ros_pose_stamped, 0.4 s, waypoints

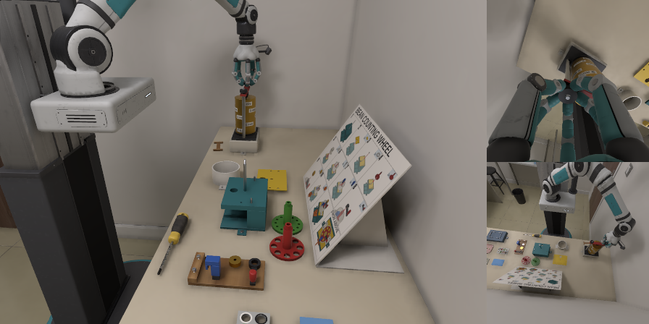R 453 497 257, 0 0 -100, -45 -89 0, 23, tips 0 -19 145, 19 -6 145, 11 16 145, -12 16 145, -19 -6 145. Base. Camera 524 -811 525, -6 90 -44, 100 6 -1
pose: {position: {x: 0.4533, y: 0.4970, z: 0.2572}, orientation: {x: -0.973, y: 0.231, z: 0.000, w: 0.002}}
gripper: {position: 0.0233}
thumb: {thumb_x: 0.0000, thumb_y: -0.0194, thumb_z: 0.1451}
index: {index_x: 0.0186, index_y: -0.0063, index_z: 0.1451}
middle: {middle_x: 0.0113, middle_y: 0.0155, middle_z: 0.1452}
ring: {ring_x: -0.0122, ring_y: 0.0164, ring_z: 0.1452}
little: {little_x: -0.0186, little_y: -0.0055, little_z: 0.1450}
base: {forward: 0.0000, left: 0.0000, turn_left: 0.000}

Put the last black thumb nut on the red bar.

pose: {position: {x: 0.4528, y: 0.4961, z: 0.2569}, orientation: {x: -0.973, y: 0.231, z: 0.001, w: 0.002}}
gripper: {position: 0.0263}
thumb: {thumb_x: 0.0000, thumb_y: -0.0212, thumb_z: 0.1446}
index: {index_x: 0.0208, index_y: -0.0071, index_z: 0.1454}
middle: {middle_x: 0.0113, middle_y: 0.0165, middle_z: 0.1452}
ring: {ring_x: -0.0128, ring_y: 0.0178, ring_z: 0.1454}
little: {little_x: -0.0193, little_y: -0.0054, little_z: 0.1449}
base: {forward: 0.0000, left: 0.0009, turn_left: 0.000}
